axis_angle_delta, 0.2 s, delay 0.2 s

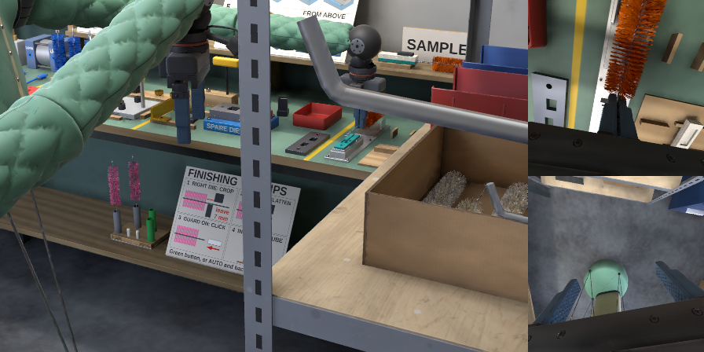R 586 -258 305, 0 0 -100, 0 -100 0, 110. L 861 520 47, 0 0 -100, 93 -37 0, 1. Base. Camera 841 -1479 726, -10 92 -38, 99 11 -1

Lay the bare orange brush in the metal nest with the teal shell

right position: 0.0 -0.1 0.0; rotation: 0.76 0.65 0.06 0.1
left position: 0.0 0.1 -0.5; rotation: 0.12 0.96 0.26 0.1; gripper: 0.0
base: 0.0 0.0 0.1
